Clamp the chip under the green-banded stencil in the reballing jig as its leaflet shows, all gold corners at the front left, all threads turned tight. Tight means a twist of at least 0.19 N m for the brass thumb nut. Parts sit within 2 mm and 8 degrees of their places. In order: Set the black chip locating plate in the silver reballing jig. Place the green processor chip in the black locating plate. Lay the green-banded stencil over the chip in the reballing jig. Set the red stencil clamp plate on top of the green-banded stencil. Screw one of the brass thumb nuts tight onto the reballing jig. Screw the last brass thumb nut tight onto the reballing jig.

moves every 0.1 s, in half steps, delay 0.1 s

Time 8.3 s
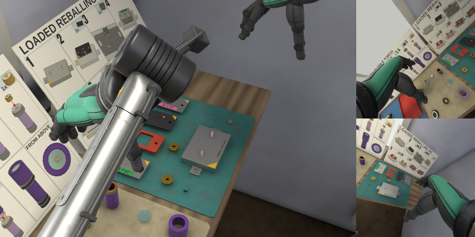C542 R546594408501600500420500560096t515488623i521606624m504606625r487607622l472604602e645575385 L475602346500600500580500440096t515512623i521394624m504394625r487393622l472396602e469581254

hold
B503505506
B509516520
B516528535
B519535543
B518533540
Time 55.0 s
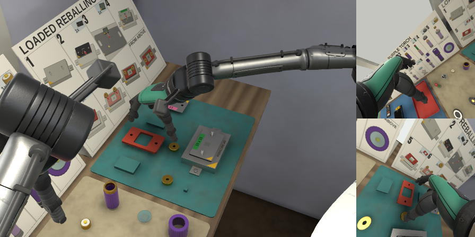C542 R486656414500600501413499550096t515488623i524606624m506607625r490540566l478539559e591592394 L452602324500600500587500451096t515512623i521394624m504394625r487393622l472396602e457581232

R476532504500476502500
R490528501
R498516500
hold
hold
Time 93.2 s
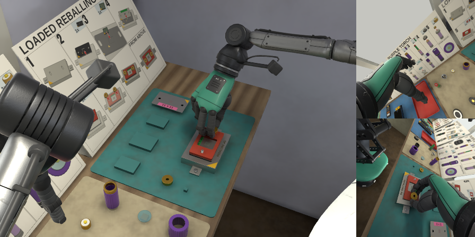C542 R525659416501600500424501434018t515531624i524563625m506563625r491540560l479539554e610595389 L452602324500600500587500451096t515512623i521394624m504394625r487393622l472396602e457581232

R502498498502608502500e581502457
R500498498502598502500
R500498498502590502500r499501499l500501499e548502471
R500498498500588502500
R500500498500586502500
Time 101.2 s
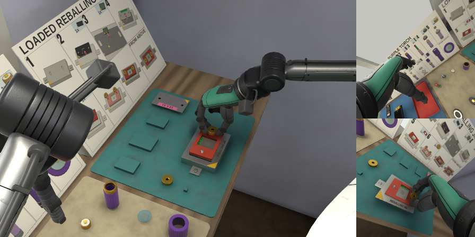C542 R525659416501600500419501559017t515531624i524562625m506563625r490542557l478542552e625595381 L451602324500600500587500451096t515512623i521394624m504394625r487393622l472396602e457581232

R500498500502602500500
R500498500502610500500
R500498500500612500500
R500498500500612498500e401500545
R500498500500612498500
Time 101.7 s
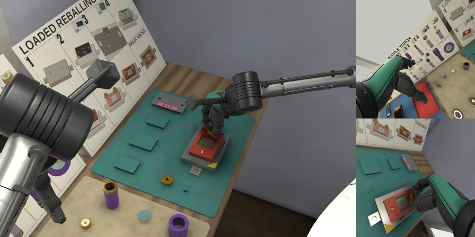C542 R525659416499600500499500600017t515531624i524562625m506563625r490542556l478542551e607596390 L451602324500600500587500451096t515512623i521394624m504394625r487393622l472396602e457581232

R500496500500612498500
R500498500498612498500t500514496m501494498r500501500
R500498500498604498500e417502512
R500496500500564498500
R500496498500524500500
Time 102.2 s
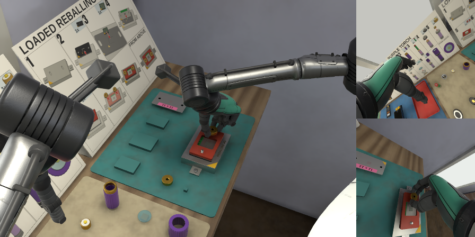C542 R525659416500600500580500560017t514530624i524562625m507563625r490543556l478542551e586596394 L451602324500600500587500451096t515512623i521394624m504394625r487393622l472396602e457581232

hold
hold
Rt502510498i499495499m499495498
R500498498500496500500t500503500i500499500m500499500
R502496498500486500500t500499500i500501500m500501500
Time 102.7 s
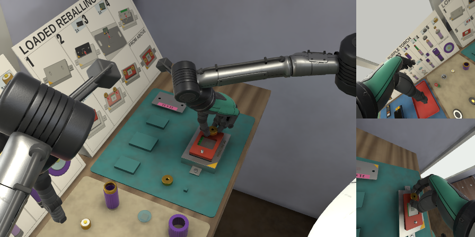C542 R524659416500600500582500557018t514530624i524562625m507563626r490543556l478542551e586596394 L452602324500600500587500451096t515512623i521394624m504394625r487393622l472396602e457581232

R502498500500470500500t500498500m500501500
R502498500500438500500t500498499i500501499m500502499
R500500500500410500500t500498500i500502500m500503500
R502500498500394500500t500495500i500507500m500506500r500499502l500499501
R502500498500390500500r500498503l500499504
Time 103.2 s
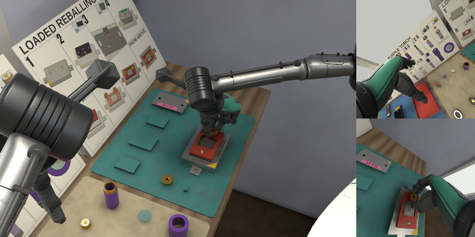C542 R524659416500600500545500589024t514527624i524565625m507566625r490543556l478542551e599596393 L451602324500600500587500451096t515512623i521394624m504394625r487393622l472396602e457581232

R502498498500390502500t501497500i499504500r500497505l500499503
R502498500500390502500r500499506l501499505
R502498500502390502500r500499505l501500503
R502500500502392502500r500500504l500500503e573498459
R502500500500398502500l500500502
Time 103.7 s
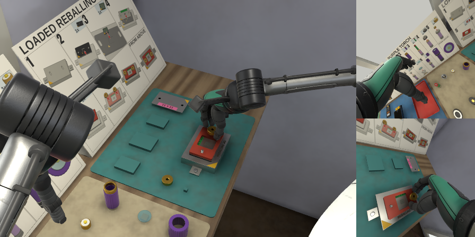C542 R525659416502600500451500587032t515523624i523570625m507571626r490540564l478540557e622595383 L452602324500600500587500451096t515512623i521394624m504394625r487393622l472396602e457581232

R502500500498406502500r500500502
R502498502500412504500
R502498504500416504500l501500501
R500496504500416502500
R498498502498414502500
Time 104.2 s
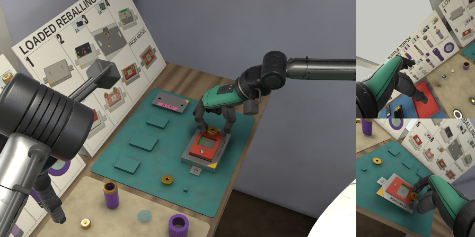C542 R525659416501600501403501525032t515523624i523570625m507571626r490540566l479540559e624594381 L452602324500600500587500451096t515512623i521394624m504394625r487393622l472396602e457581232

R498500502498408502500l500499501
R500500502500402500500
R500498500500396500500
R498498500500392500500e413498542
R498500500498390500500
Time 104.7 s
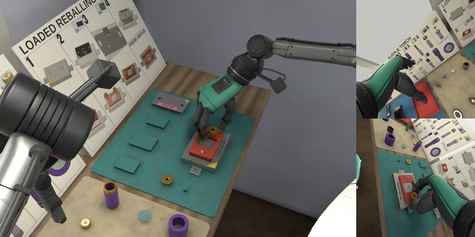C542 R525659416500600501418500443032t515523624i523570625m507571626r490540566l479539560e609595389 L452602324500600500587500451096t515512623i521394624m504394625r487393622l472396602e457581232

R498498500500390498500
R500502498500390496500e394498525
R498500500500390496500
R500498502500390498500
R500500498500388498500
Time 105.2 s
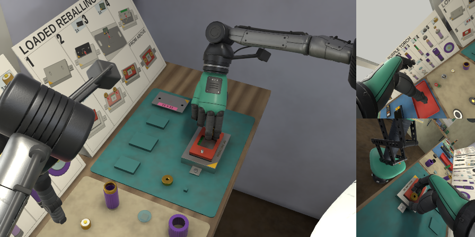C542 R525659416499600500500500400032t515523624i523570625m507571626r490540566l479539560e585595394 L451602324500600500587500451096t515512623i521394624m504394625r487393622l472396602e457581232

R500498498502390496500e434492500
R500498500502416496500
R500498500502458496500
hold
hold
